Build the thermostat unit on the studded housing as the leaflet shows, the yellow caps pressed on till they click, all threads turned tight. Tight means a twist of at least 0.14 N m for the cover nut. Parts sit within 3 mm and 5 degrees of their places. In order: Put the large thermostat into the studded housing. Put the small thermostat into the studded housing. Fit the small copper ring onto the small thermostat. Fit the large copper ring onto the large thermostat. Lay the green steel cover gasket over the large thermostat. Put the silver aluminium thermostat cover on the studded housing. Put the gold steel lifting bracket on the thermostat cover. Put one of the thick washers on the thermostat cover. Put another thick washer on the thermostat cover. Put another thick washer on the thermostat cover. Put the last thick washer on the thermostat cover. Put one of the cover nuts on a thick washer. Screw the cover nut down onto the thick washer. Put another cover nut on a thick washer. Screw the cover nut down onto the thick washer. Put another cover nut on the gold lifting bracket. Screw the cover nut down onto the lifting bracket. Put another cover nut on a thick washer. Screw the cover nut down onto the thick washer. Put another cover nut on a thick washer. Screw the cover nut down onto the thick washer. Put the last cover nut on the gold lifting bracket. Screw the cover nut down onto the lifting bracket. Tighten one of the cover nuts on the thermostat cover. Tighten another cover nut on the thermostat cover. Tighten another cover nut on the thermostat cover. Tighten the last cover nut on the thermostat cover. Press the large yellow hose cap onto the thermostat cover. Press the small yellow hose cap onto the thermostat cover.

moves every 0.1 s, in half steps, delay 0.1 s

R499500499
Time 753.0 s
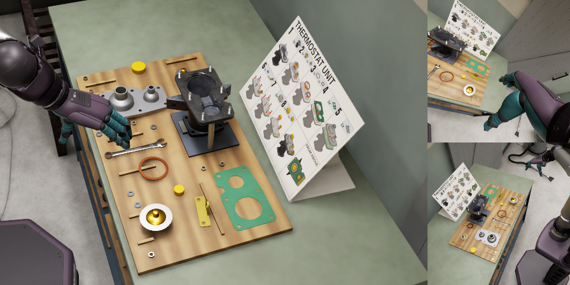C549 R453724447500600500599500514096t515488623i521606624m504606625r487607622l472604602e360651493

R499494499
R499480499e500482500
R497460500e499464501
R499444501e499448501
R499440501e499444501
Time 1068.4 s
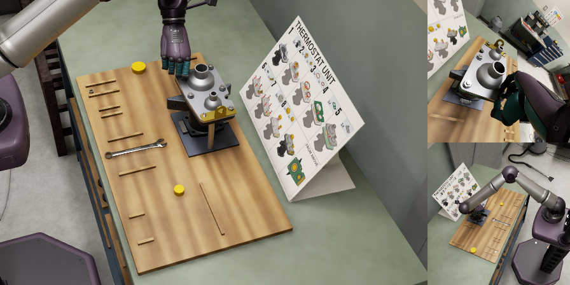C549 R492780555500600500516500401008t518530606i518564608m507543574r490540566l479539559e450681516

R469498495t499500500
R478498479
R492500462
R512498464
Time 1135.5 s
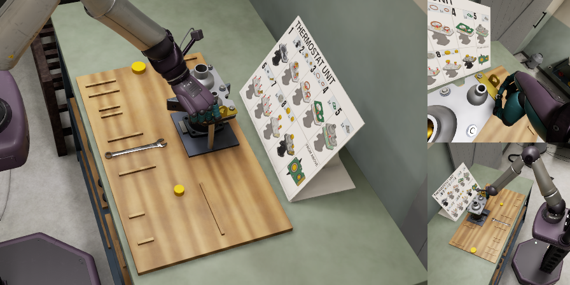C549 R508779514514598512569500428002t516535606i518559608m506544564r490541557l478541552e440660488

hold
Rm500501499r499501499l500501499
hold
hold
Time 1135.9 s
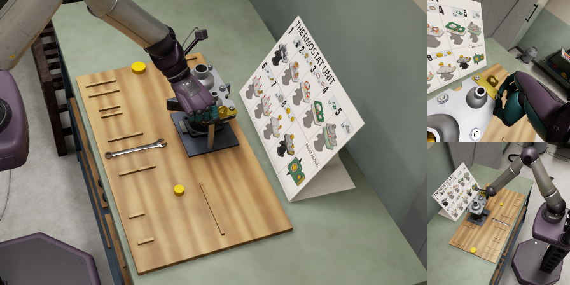C549 R508779515515598513565500424003t515535606i518559608m506545563r490542556l478542551e441661489

R499498499
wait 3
R499500499500498500500t504513493i503487493
R500500500500494500500t501502499i501497499
R501500501500492500500t499498500i499502500
R501498501499488501500t499496500i496504500
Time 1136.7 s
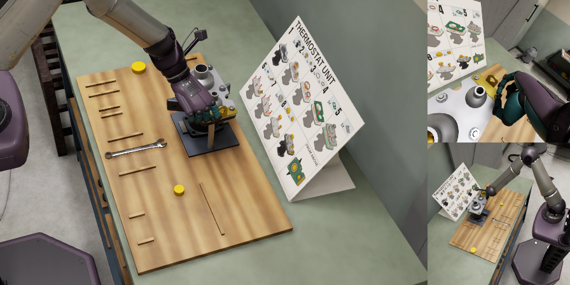C549 R508779514514598513566500425003t516534607i521559609m506545563r490542556l478542551e440660489

R500498500497482500500t499495501i498505500
R499498499497474500500t500497500i499504500
R500498497497468500500t501499500m500499505r500498503l500499501
R498498496499470501500m500499506r500498506l501498505
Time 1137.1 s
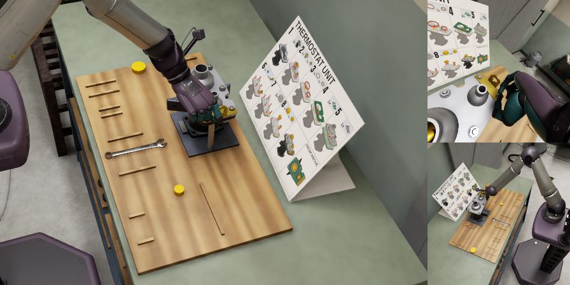C549 R509779515513598513572500431010t515530607i518563608m506545563r490542556l478542551e440660488

R498498496499478501500t502500500m500500506r500499505l500498504
Rm500500506r500500503l501499506
Rm500499505r500500502
Rm500499504r500500502l501499504
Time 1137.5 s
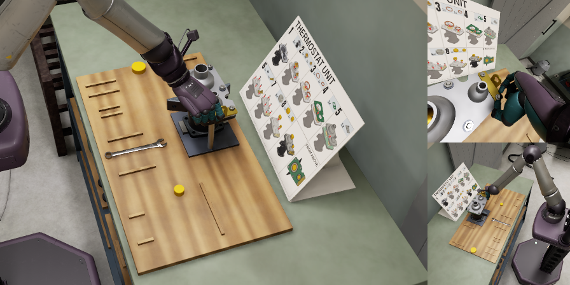C549 R509779514510599513581500442010t517530607i518564608m506544570r490541561l478540555e439659486

Rr500500502l500500502
Rm500500501r500500502
Rm500500501r500500502l500500501
R499482499t500499500i499501499r500500502
R499448499
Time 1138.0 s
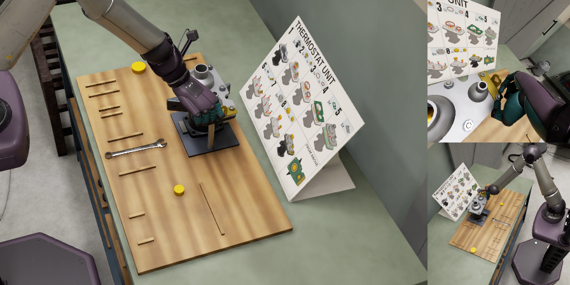C549 R509779514510599513581500442009t517530607i518564608m506543574r490540565l478539560e439659486

R499410499
R497378497
R499358499500496500500
R497344500500492500500
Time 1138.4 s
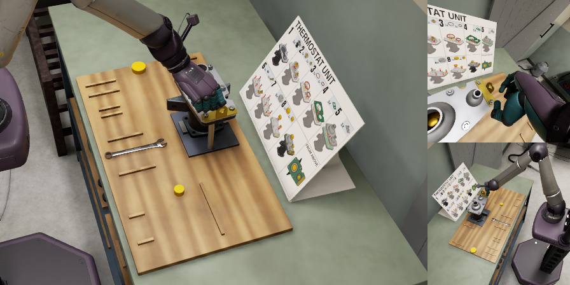C549 R509765514510599513581499442010t517529607i517565608m506543574r490540566l478539560e431653483

R489348517499482499500
R473366543497468497500
R461428568497456494500
R460512575497446492500
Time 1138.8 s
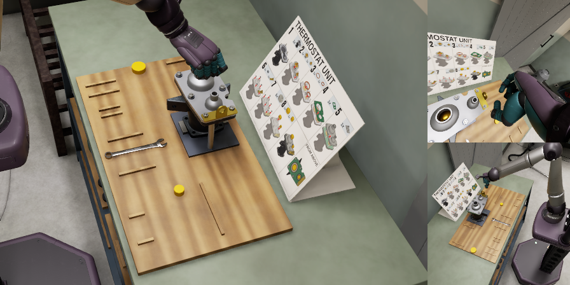C549 R506741518510599514588498452010t517529607i517565608m506543574r490540566l478539560e416645479

R466586562497444492500
R476624543497444492500
R482632527498450493500e567530531
R482630519500456494500
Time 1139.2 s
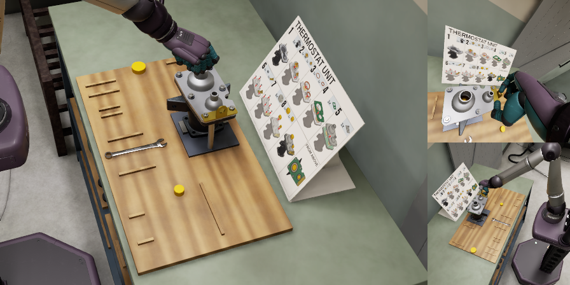C549 R502755529511598514598492484010t517529607i517565608m506543574r490540566l478539560e419646482

R483620515500462497500
R485604510500472497500
R490584507501480499500
R495560506503488497500
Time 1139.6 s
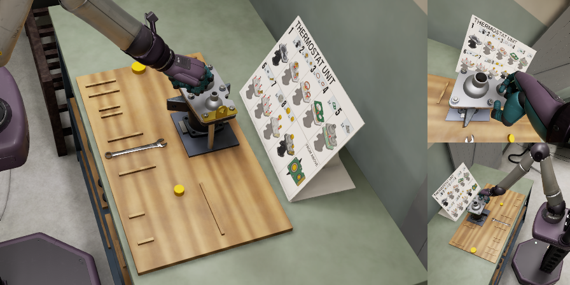C549 R500774531509598516599490503010t517529607i517565608m506543574r490540566l478539560e433654482

R497540503
R497522500
hold
hold
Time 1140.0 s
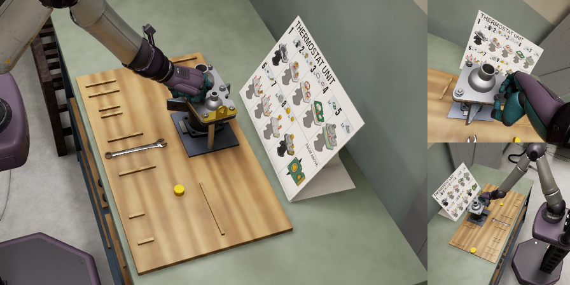C549 R499779532510598517599489505010t517529607i517565608m506543574r490540566l478539560e438658479

hold
R500500500500504500500t500502500i500498500
R500502500497508500500t500503499i500498499
R500502500497508500500t501507497i501494497m500500498r500500498l501500498
Rt500502499i500498499m500500499r500499500l501500499
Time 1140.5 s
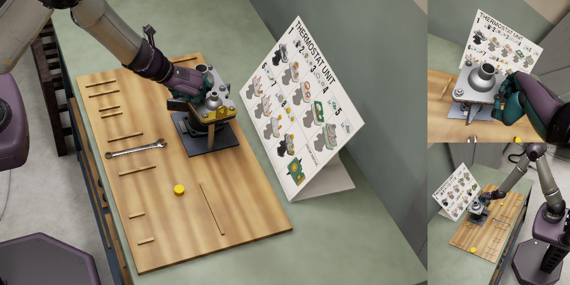C549 R499780532510598516599490503008t517531606i518564607m506543574r490540566l478539560e439658481

R500500497500504500500t501507497i501493497m500500498r500500498l501500498
Rt500497502i500498502m500500502r500500502l500500501
Rt500496501i500497502
R499498499500502500500t500502499i500498500m500500501r500500501l500500501
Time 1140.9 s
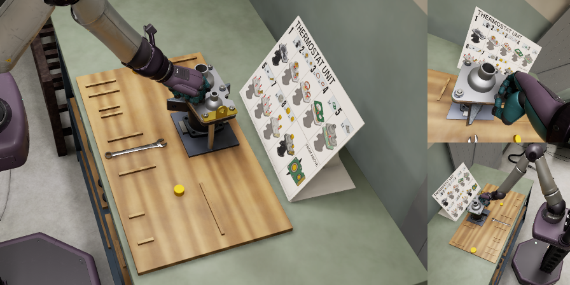C549 R500780532510598515599490501002t518534605i518560606m506543573r490540564l479539558e439658481

Rm500500498r500500498l500500498
R497498500500502500500t501507498i501496498m500500497r500500497
Rm500500497r500500497l501500497
R499500499500502500500t501506498i501494498m500500497r500501498l501501498
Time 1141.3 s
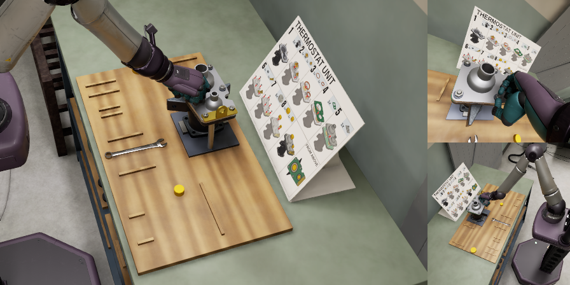C549 R500780532510598515599490500002t518534605i518559607m507543572r490540564l478539558e438658482

R499500499500502500500t501507497r500501498
R499500499500504500500t501508497i501493497l500501499
R499500499500514500500i502492496m500501499
R499500499500526500500t501509496i502491496m500501499r500500499l500500499
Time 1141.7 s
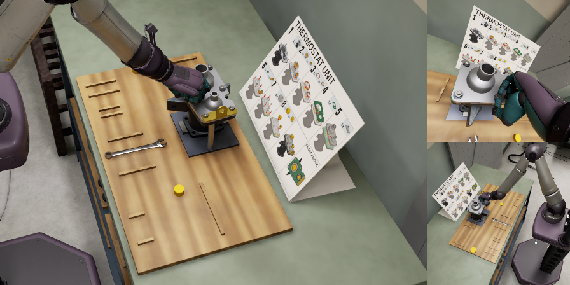C549 R500780532510598515599490498002t518535606i518559607m507543569r490541562l479540556e438658483

R497500500500534500500t501510495i501491495m500500499
R497500500500538500500e506506528
R497500500500538500500t502511494i501489494m500500499r500501499l500500499
R497500497500538500500
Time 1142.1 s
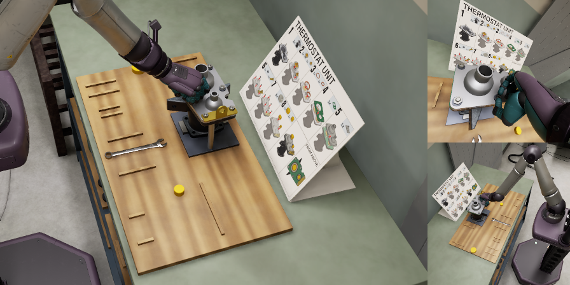C549 R500779532513598513597490480002t516535606i518559608m507544568r490541561l479540555e439659487

R497500497500538500500t504513494i503488493m500500499r500501499
R497502497500538500500
R497502500500532500500t504514493i502487492m500500499r500500499
R499502501500524500500
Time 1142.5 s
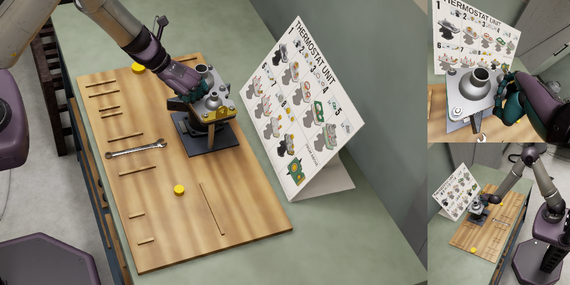C549 R499779532515598510592490462001t517535606i522558608m507544567r490542560l478540554e439660491

R499500501500516500500t503515492i498487492m500501499r500500499l500501499
R499500501500514500500
R499502499500512500500t505516491i500485490m500500499r500501499
R497502497500514500500
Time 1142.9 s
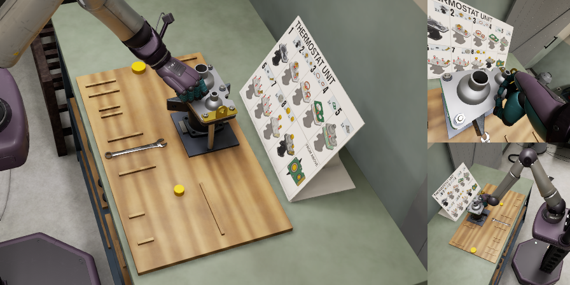C549 R499779532516598508586490450002t515535606i518559608m507545566r490542559l478541553e440661493

R497502497500522500500t506517490i504484489m500500499r500500499l501500499
R499498499500498500500
Rt506519489i504483488m500500499r499500499
hold
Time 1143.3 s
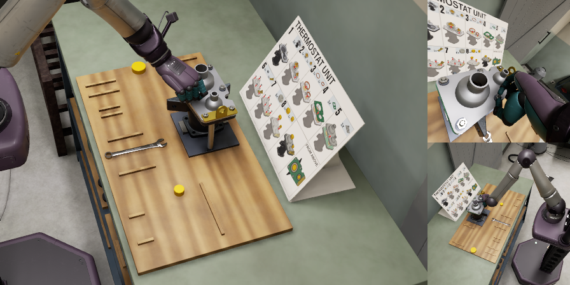C549 R499779532517598507583490445002t515535606i518559608m507544565r490542558l479541553e441661495

Rt505520488i504482488m500500499r500501499l500500499
hold
Rt504517490i503484490
R499500499501498499500t502507497i501493497
R499500499501496499500t500499500i500501500r499499501l500500501
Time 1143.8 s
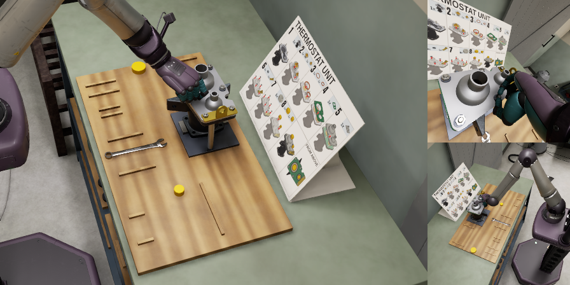C549 R499779532517598508586490449002t516535606i519559608m507544564r490543557l478541552e440661494

R499500499501494499500t499497500i499503500
R498500496500492500500t500494500i499505500
R498498496500484500500t500495500
R498498496500474500500i499503500m500499504r500500502l501499502
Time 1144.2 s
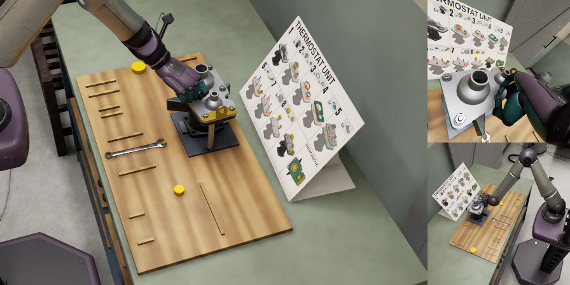C549 R499779532517598509587489452005t516533606i518561608m507544564r489542558l478541552e440660493

R500498497500470500500t501499500i500501499m500500506r501499505l501499504
R500498497500472500500m500500506r500500504l500499503
R500498497500482500500m500500506r500501503l500500503
Rr500500502l500500502
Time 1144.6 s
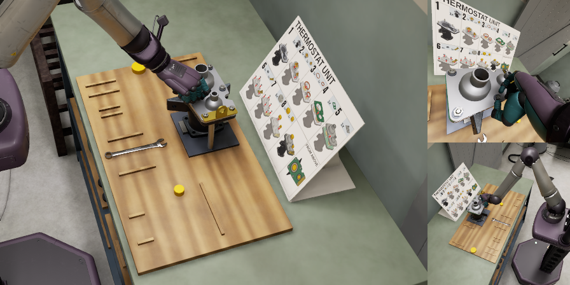C549 R499779532515598511594489467010t517530606i518564608m507544570r490541562l478540556e439659490

Rr500499503l501499503
Rr500498503
Rm499500501
hold
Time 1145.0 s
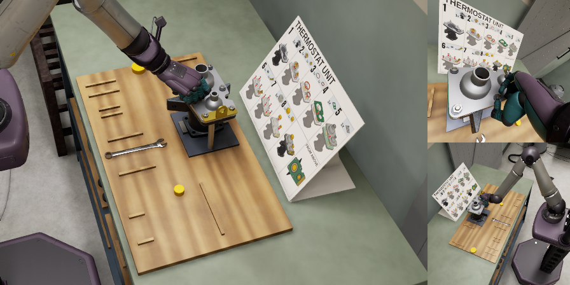C549 R499779532515598512595489469009t517530606i518564608m507544573r490541565l479539559e439659490

hold
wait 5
R497502500500504500500i500499500
R496502499501508501500t500503499i500497499m500500499r500500499
Rt501501500i500499500m501500500r500501500
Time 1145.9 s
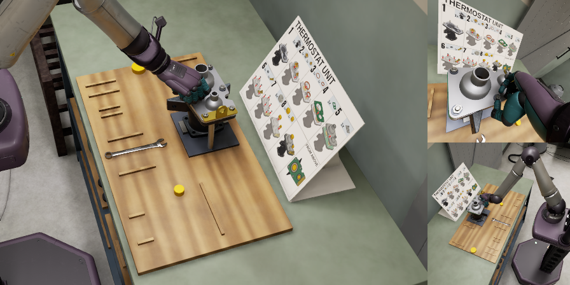C549 R499779532515598511594489468009t517530606i518564608m506543574r490540566l479539559e439659490

R497500497500506500500t501504499i501496499m500500499r500500499
Rt500503501i500496501m500500501r500500501
Rt500504501
R499500499500502500500i500500501
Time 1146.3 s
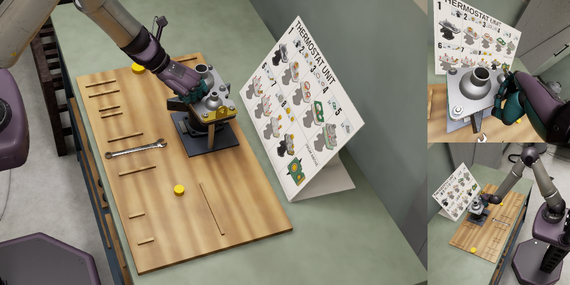C549 R499780532515598511593489465003t518534606i518560608m506543574r490540566l479539559e439659491

Rt500502500i500501500
Rt500503497i501494497m500500499r500500499
R499500499500502500500t501510493i502486492m500500497r500500497l500501498
Rt502517489i504480487l501500497
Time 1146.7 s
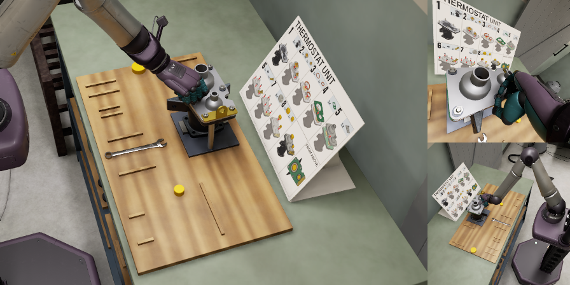C549 R499780532515598511593490464001t518535606i518559608m506543573r490540565l479539559e439659491

Rt503519488m500500497r500500497
R497498497500502500500i505480487m500500497r500500497l501500498
R497498500500504500500m500500497r500500497l500500498
R497500500500512500500m500500497r500500497l500500498
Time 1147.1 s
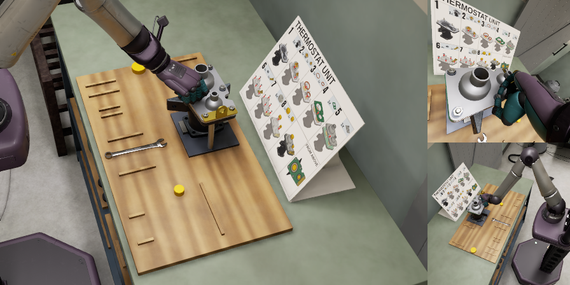C549 R499780532515598511592490463001t518535606i518559608m506543569r490540562l479539556e439659491

R496500499500522500500t503520487m500500497r500500497l500500498
R496500499500530500500
R496500499500534500500m500500497r500501497l500501498
R496500499500534500500
